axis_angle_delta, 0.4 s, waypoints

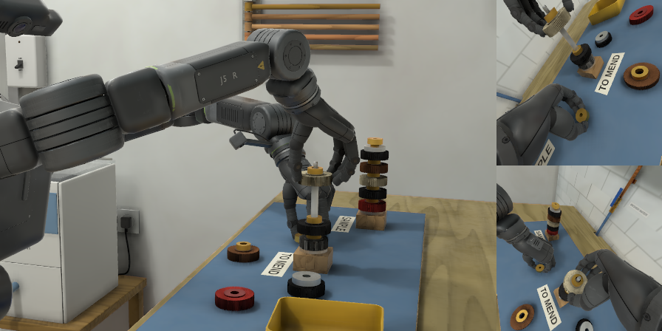R 596 117 1038, -17 21 -96, 78 62 0, 47, tips 15 15 124, 21 78 125, 4 77 126, -12 71 122, -27 73 109. L 555 245 897, 0 0 -100, -81 59 0, 21, tips 15 -28 124, 24 -65 125, 7 -64 125, -10 -43 56, -22 -42 51. Camera 766 -897 1233, -26 95 -18, 96 27 1

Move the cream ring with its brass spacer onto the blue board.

right position: -2.2 -1.7 6.9; rotation: -0.16 0.88 0.44 0.1; gripper: 3.2; thumb: 0.1 1.3 -0.2; index: -0.1 -1.0 -0.1; middle: 0.0 -0.6 -0.1; ring: 0.0 0.0 0.0; little: 0.0 0.0 0.0
left position: 0.0 0.0 -0.2; rotation: 0.79 0.57 0.24 0.2; gripper: 0.6; thumb: 0.2 -1.6 -0.4; index: -0.2 1.1 -0.4; middle: 0.0 0.4 -0.1; ring: 0.0 0.0 0.0; little: 0.1 0.1 0.0
